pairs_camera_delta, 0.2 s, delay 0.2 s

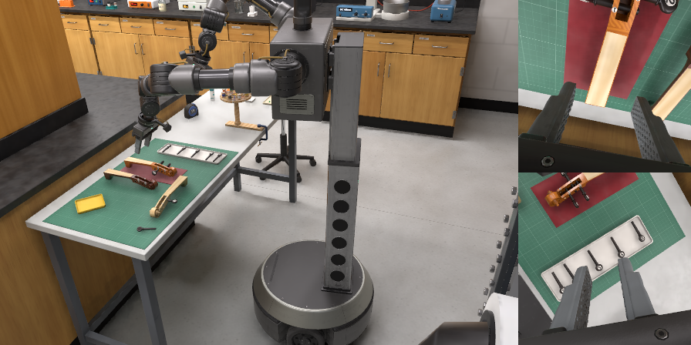R -276 -332 1871, -37 85 38, -71 -52 47, 27. L -470 -103 1875, -29 74 61, -38 49 -78, 55. Base. Camera 1759, -4 -86 -51

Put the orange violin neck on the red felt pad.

R: position x=+0 y=+0 z=+0 | L: position x=+2 y=-10 z=-7 rotation rx=-0.1 ry=+0.2 rz=-0.3 | base forward=+0 left=+0 turn_left=+0.0
